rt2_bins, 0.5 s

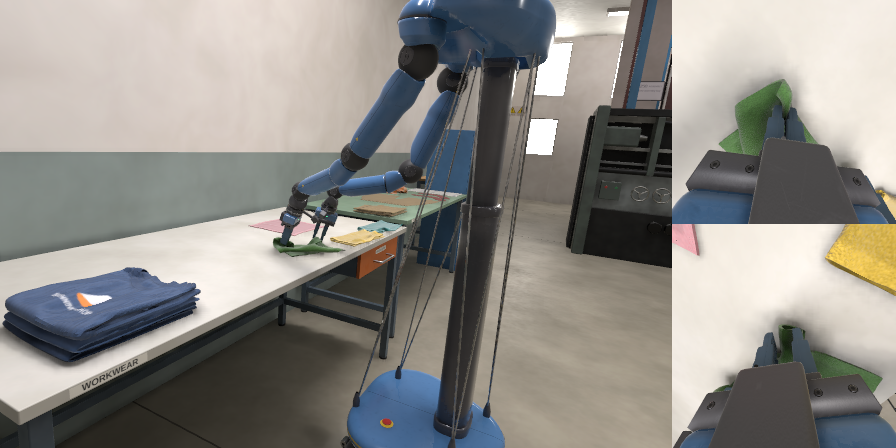R 558 -108 839, 31 0 -95, -85 -45 -28, 24. L 621 55 840, 30 1 -95, 24 -97 7, 7. Base. Camera -317 1426 1266, 45 -87 -20, -88 -47 7

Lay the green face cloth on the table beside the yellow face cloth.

0 128 128 128 128 128 128 131 128 128 128 128 128 128 234 128 128 128
